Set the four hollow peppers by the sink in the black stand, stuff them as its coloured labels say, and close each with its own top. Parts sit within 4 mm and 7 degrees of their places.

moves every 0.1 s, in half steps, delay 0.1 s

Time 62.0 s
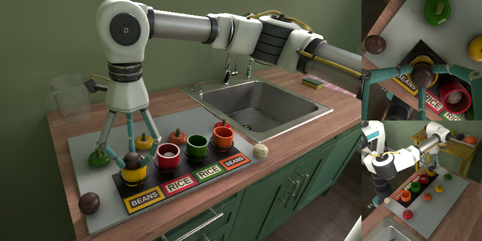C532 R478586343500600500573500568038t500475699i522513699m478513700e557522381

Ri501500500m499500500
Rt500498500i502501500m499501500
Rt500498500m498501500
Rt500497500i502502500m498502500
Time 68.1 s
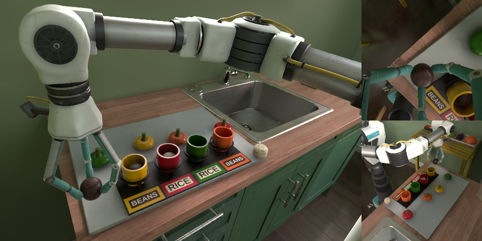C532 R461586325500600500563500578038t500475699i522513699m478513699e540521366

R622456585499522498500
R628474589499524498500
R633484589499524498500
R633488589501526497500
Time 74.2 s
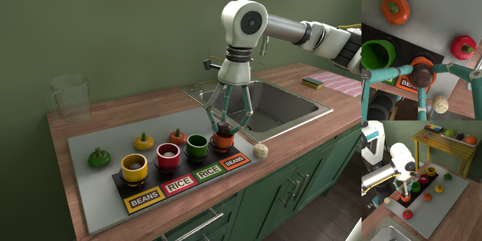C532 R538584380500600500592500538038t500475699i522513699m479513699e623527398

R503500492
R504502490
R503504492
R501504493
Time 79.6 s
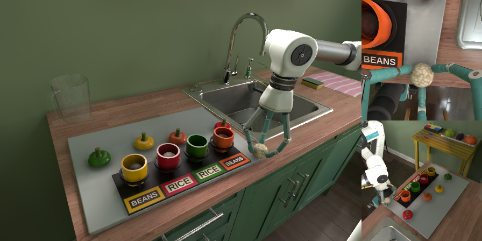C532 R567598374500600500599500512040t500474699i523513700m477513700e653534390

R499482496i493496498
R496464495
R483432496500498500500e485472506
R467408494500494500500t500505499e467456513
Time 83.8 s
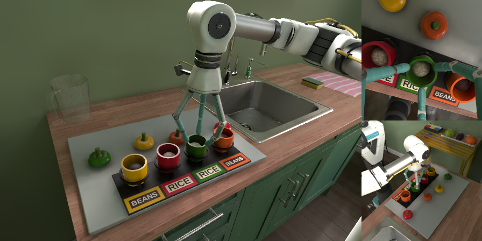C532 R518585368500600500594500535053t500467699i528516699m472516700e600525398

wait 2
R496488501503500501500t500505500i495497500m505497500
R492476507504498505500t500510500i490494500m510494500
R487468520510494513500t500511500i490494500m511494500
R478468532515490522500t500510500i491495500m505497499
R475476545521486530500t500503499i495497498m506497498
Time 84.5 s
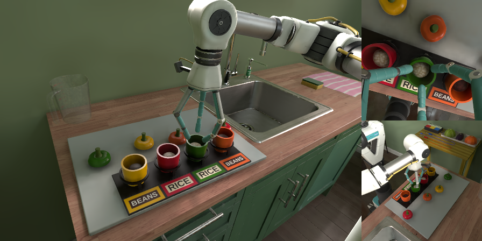C532 R517583369498600502593501536035t500476699i520512699m480512700e601524398

R471484552525484535500t500500501i499499500m502499500
R468494556526484539500t500500501i499500500m500500501
R468500556526482539500t500505499i495497499m504498499
R471510551526484537500t500502500i499500501m501499500
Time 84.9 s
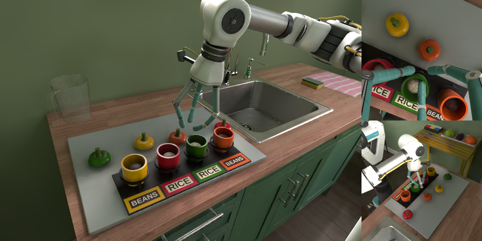C532 R512580378481597512589512543027t500479700i517509699m483510699e608523399

R475516545524486533500t500503499i498499500m503498499
R480524532519488525500t500504499i496498499m505497499
R488526518513492516500t500500501i501500501m499500501
R492520507t500498501i502501501m498501501
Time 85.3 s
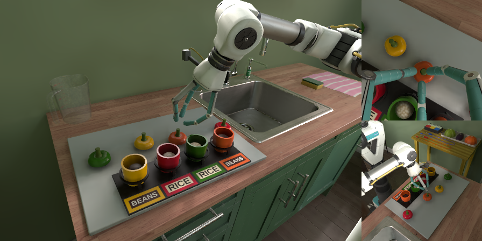C532 R507582386462590522582522552018t500484698i513508699m487508698e617528399

R496512501504498505500
hold
hold
hold
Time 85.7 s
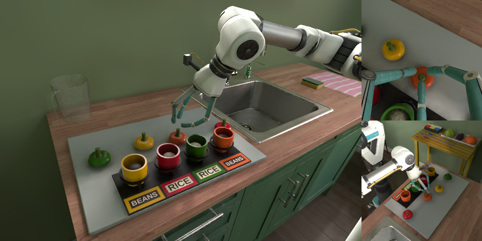C532 R506585387458588523580524555022t500482700i515509700m485508699e619530399

hold
R499508496
R499518496
R500534496
R500544496
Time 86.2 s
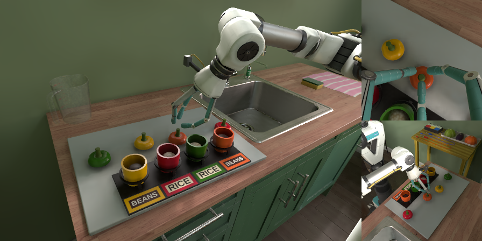C532 R506586388458588524580524555022t500482700i515509700m485508699e619531399

R500542496
R499532496
R499520496
hold
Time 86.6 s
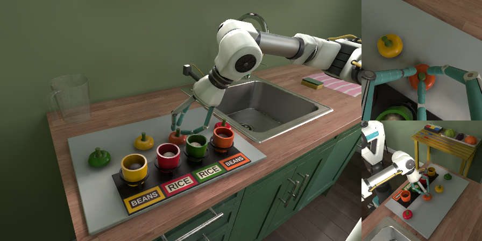C532 R506592387458588524580524555022t500482700i515509700m485508699e620534399

hold
hold
hold
Rt500505500i495497500m504498500
hold
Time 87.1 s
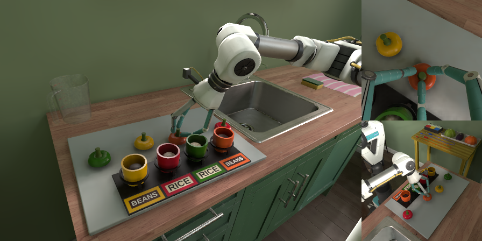C532 R506594387458588524580524555022t500482700i515509700m485508699e620535399

Rt500505500m504498500
Rt500505500i495497500m504498500
Rt500505500i495497500m504498500
Rt500501499i498499499m501499499
Rt500504498i493496497m506496498
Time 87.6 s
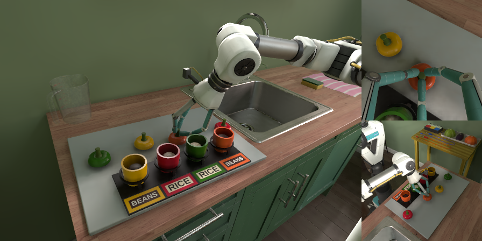C532 R506594387458588524580524555011t500489700i510506700m489506700e620535399

Rt500507497i491494495m509495496
R499490498i491495496
R501476497e506484500
R505450496499502498500
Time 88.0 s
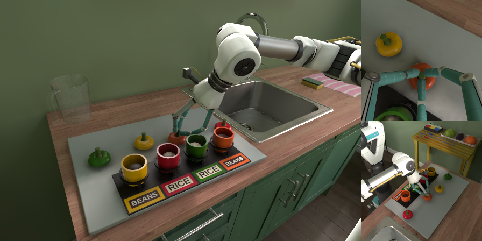C532 R506593387458588524580524555009t500489699i509505699m490505699e620535399

R514420492499508496500
R535402486496514495500
R565396478495518493500
R595410473494522491500
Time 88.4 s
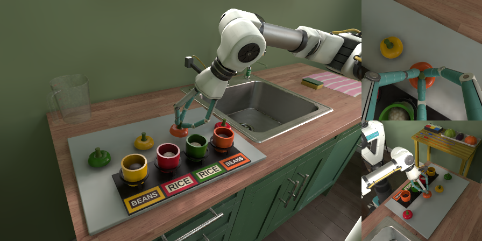C532 R508584387460588524582523552009t500490699i509505699m490505699e620529399

R620434467494524490500
R628460464492524490500
R622482466494520490500
R601496473494516491500e576494480
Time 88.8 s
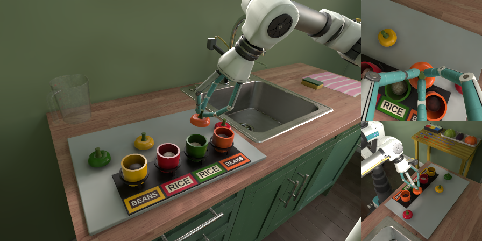C532 R524573383466591526589521541009t500490699i509505699m490505699e629522397

R571508478e561502484
R543512485e542502487
hold
R509506494499502498500
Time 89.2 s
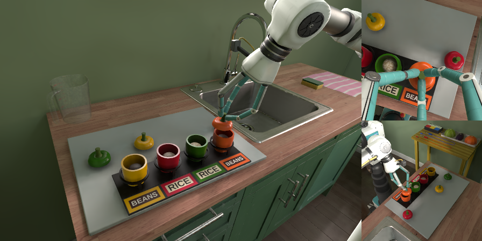C532 R538573380471592526592520535009t500490699i509505699m490505699e639522395

hold
Ri492494497m508496497
hold
hold
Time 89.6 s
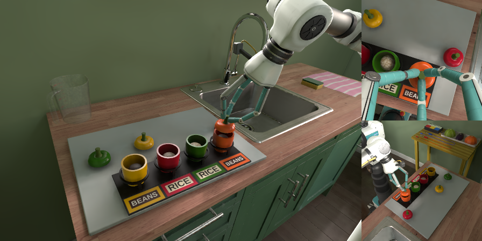C532 R539574379472592526592519534009t500490699i509505699m490505699e640522394

R499504496
R499510496
R499518496
R499522496
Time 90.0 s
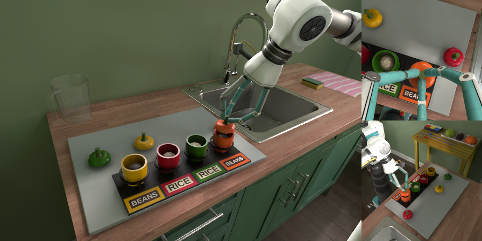C532 R539575379472592526592519534009t500490699i509505699m490505699e640522394

R499520496
R499516496
hold
hold
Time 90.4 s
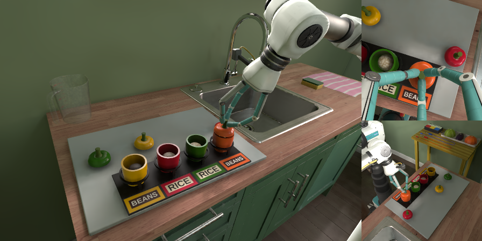C532 R539578379472592526592519534009t500490699i509505699m490505699e640524395

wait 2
Rt500504499i494496498m506497498
Rt500501499i498499499m502499499
Rt500499500i501500500m499500500
Rt500499500i501501500m499501500
Rt500498500i502501500m498501500
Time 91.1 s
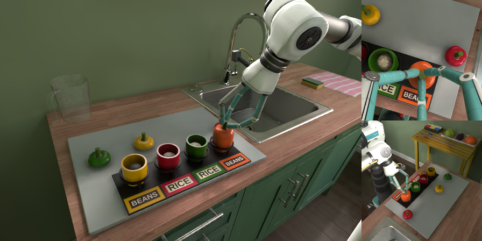C532 R539579379472592526592519534012t500488699i510506700m489506699e640524395

Rt500498500i502501500m498501500
Rt500495500i505503500m496502500
hold
hold
hold
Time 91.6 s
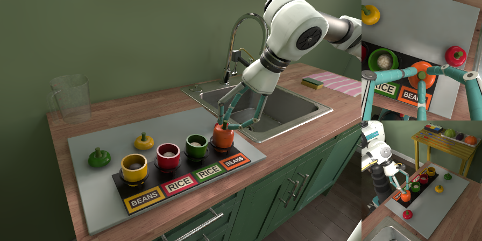C532 R539579379472592526592519534022t500483699i515509700m485508699e640524395

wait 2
R500486500
R503476507500502500500
R509472533503506503500
R516480561506512504500
R523502590509518507500
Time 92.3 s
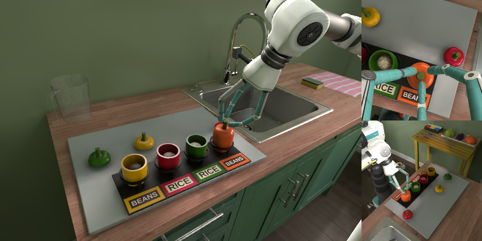C532 R539577381472592526592519533022t500483699i516509700m485508699e641523394

R527524605510524509500
R526540604511524511500
R523544590510522509500
R518540566509516507500
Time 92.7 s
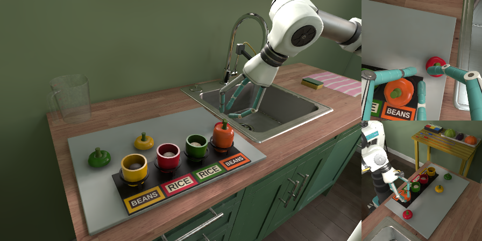C532 R543579396471590533595522524022t500483699i516509700m485508699e649527391

R511532543
R504520522
R501510508
hold
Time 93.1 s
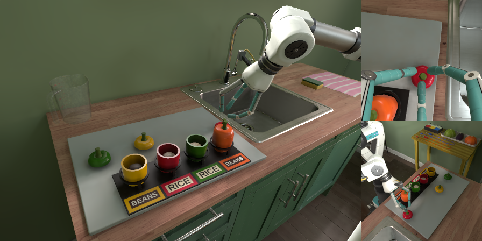C532 R545584405471588538595524518022t500483699i516509700m485508699e653530390

hold
hold
R499506496
R499518496
R499532496
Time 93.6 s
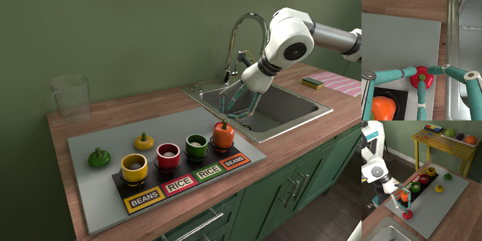C532 R545585406471588538595524518022t500483699i516509700m485508699e654530390

R499542496
R499540496e511512496
R499532496
R499520496
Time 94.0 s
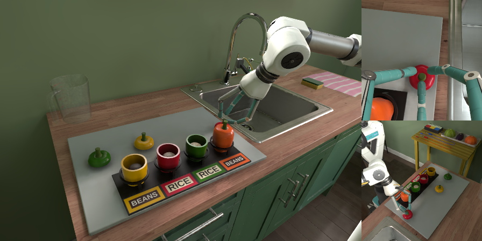C532 R545591406471588538595524518022t500483699i516509700m485508699e654533390

hold
hold
hold
hold
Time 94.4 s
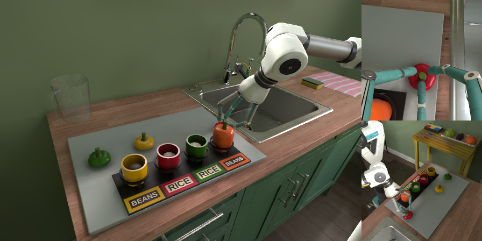C532 R545593406471587538595524518022t500483699i516509700m485508699e654533389

Rt500502500i497498499m502499500
Rt500504500i495497499m504498500
Ri495497500
Rt500504500m504498500
Rt500504500i497498500m504498500
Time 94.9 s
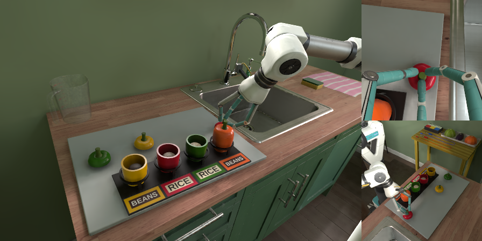C532 R545593406471588538595524518014t500487699i511506699m488507699e654533389

Rt500504500i495497500m504498500
Rt500501500i498499500m501499500
Rt500504498i493496497m506497497
R499496496t500506497i490495495m509495496
R499482496i491495496
R498464494
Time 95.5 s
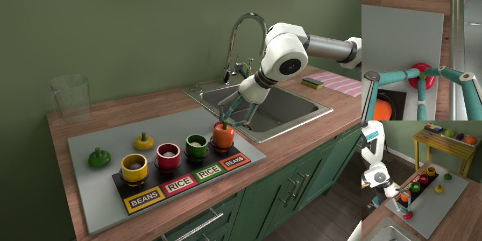C532 R545593406471588538595524518009t500489699i510505699m490505699e654533389

R493432492500498500500
R484404483499494498500t500505499
R466388464497488497500
R446390440496482495500
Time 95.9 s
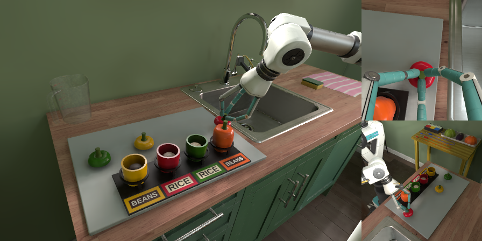C532 R545586405470588538595524519009t500490698i509505699m490505699e653530390

R424414418496478495500e414452528
R409440401496476495500e398454530
R399464392496476495500
R395478387496476495500
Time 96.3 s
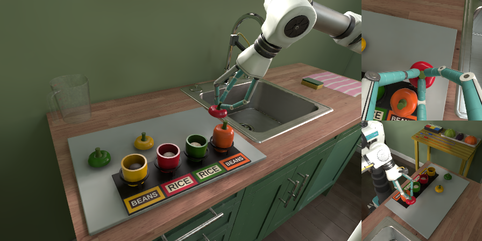C532 R535572395469589533593522528009t500490699i509505699m491505699e641523394

R394486385496476495500
R394488385496476495500
R394492385496474495500
R396496386494476496500
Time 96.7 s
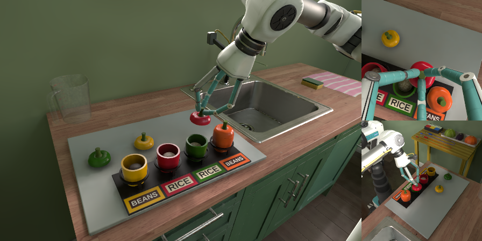C532 R519569377468591527590520539009t500490699i509505699m491505699e619518398

R404506394494478496500
R418516408497482497500
R440526431
R461530455
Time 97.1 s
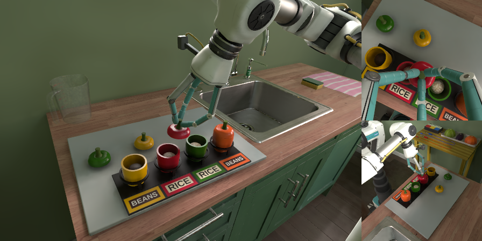C532 R504570361467592521585519549009t500490699i509505699m491505699e598516397

R480524478498496501500
hold
R499504496
R500500496500500500500
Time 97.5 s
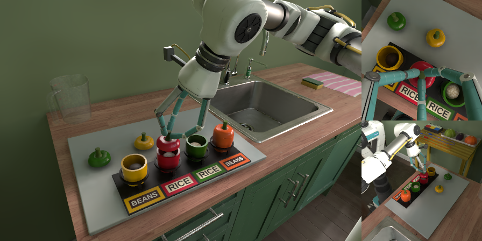C532 R499574356467592519583519552009t500490699i509505699m491505699e592518396

hold
hold
R499504496
R499510496
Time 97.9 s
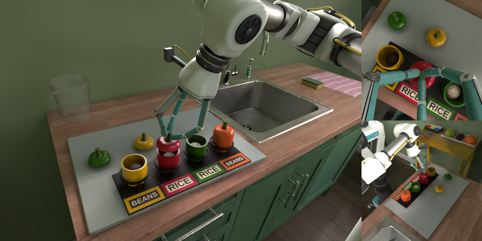C532 R499574355467592519583519552009t500490699i509505699m491505699e592518396

R499518496
R497524497
R497522497
R499518496
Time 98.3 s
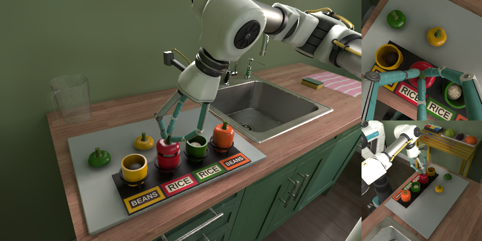C532 R499576355467592519583519552009t500490699i509505699m491505699e591519396

hold
hold
R499500498
hold
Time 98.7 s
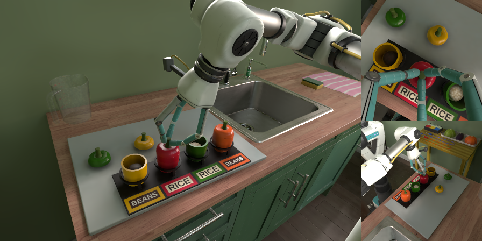C532 R499579355467592519583519552009t500490699i509505699m491505699e591521396

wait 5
R499500498t500503499i496497499m504498499
Rt500501500i500500501m500500501
Rt500499500i501501500m499500500
Rt500498500i501501500m499501500
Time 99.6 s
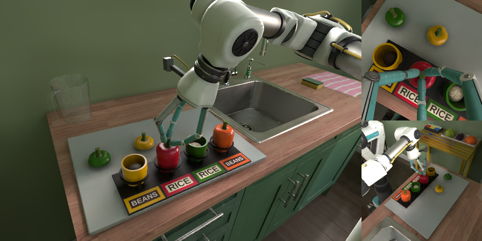C532 R499579356467592519583519552011t500489699i511506700m490506700e591521396

Rt500497500i502501499m498501499
Rt500497500m497502500
Rt500497500i503502500m497502500
Rt500497500i503502500m497502500
R499498496
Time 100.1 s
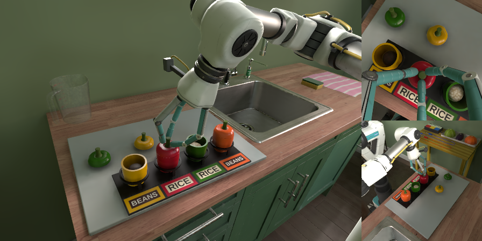C532 R499579356467592519583519552017t500485699i513507699m487507699e592521396

hold
Rt500499500
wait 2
R499484498e503484497
R497468499e506478498
R490440508503500501500
